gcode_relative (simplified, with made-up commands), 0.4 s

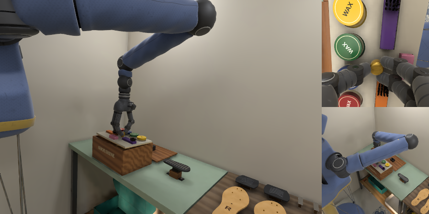R 576 -121 174, 0 -1 -100, -100 10 0, 11, tips 0 -19 176, 15 18 178, -15 13 177. Base. Camera -38 -796 421, 81 57 -11, 58 -81 7

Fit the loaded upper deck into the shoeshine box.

G91 G1 X3.8 Y8.8 Z-1.5 A-0.4 B-0.7 C0.0 S0.0
